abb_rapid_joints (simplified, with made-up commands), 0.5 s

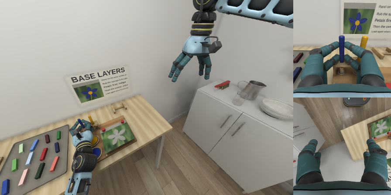R joints 151 33 -130 77 -44 102 121, 465 -232 387, 0 0 -100, 0 100 0, 112, tips 19 -66 131, 19 66 131, -19 66 131, -19 -66 131. L joints -14 1 -6 119 -65 -31 151, 537 290 97, 93 38 0, 38 -93 1, 8, tips 19 11 131, 19 -13 131, -19 -13 131, -19 12 130. Torso joints 633. Base. Camera 139 -14 547, 79 -12 -60, -16 -99 0
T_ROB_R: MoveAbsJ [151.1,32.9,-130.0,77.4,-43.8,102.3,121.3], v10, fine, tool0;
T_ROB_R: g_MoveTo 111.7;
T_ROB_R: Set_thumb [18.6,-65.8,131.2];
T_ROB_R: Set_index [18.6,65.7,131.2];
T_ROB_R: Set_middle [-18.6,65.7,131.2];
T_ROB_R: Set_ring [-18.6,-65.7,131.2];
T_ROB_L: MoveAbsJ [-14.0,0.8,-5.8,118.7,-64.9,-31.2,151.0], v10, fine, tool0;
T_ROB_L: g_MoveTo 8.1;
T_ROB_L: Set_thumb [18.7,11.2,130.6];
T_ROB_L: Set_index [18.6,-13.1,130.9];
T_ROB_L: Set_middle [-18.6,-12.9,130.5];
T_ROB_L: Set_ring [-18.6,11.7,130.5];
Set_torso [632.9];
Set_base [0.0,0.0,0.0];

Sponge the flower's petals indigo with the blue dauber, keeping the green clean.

T_ROB_L: MoveAbsJ [-10.2,4.1,-7.3,126.8,-51.2,-40.0,137.2], v100, fine, tool0;
T_ROB_L: g_MoveTo 0.0;
T_ROB_L: Set_thumb [18.7,3.6,128.0];
T_ROB_L: Set_index [18.6,-0.7,125.7];
T_ROB_L: Set_middle [-18.6,-1.6,126.0];
T_ROB_L: Set_ring [-18.6,0.5,126.0];
Set_base [0.1,0.3,0.0];
